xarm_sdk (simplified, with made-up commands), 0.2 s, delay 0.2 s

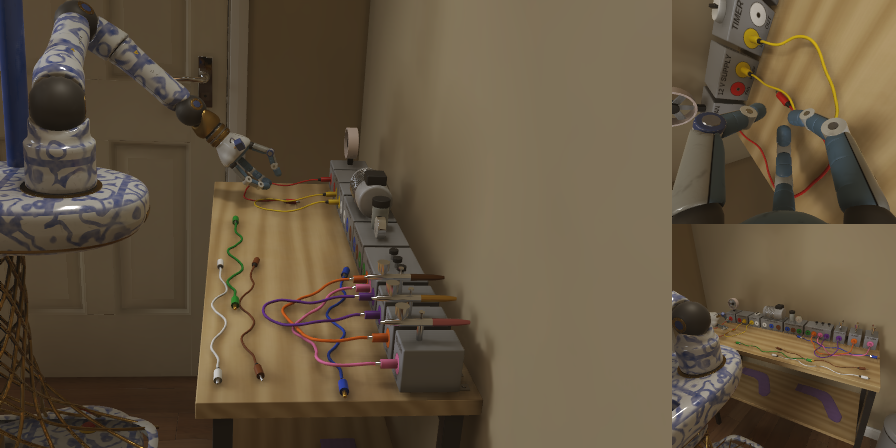R 501 306 57, 75 -13 -65, -64 11 -76, 23, tips 0 -32 147, 12 7 147, -11 6 147. Base. Camera 421 -1585 660, 13 93 -35, 99 -11 6
arm.set_servo_cartesian([501.2, 305.9, 56.8, -130.3, 0.1, -100.0])
arm.set_gripper_position(136)
arm.move_thumb(0.0, -31.6, 146.5)
arm.move_index(11.6, 7.1, 146.7)
arm.move_middle(-11.3, 6.3, 146.8)
base.move(0.0, 0.0, 0.0)

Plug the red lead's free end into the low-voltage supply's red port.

arm.set_servo_cartesian([525.1, 300.7, 49.1, -130.4, 0.0, -100.0])
arm.set_gripper_position(138)
arm.move_thumb(0.0, -31.6, 146.0)
arm.move_index(11.9, 7.8, 146.5)
arm.move_middle(-11.6, 6.5, 146.9)
base.move(0.1, 0.1, 0.0)
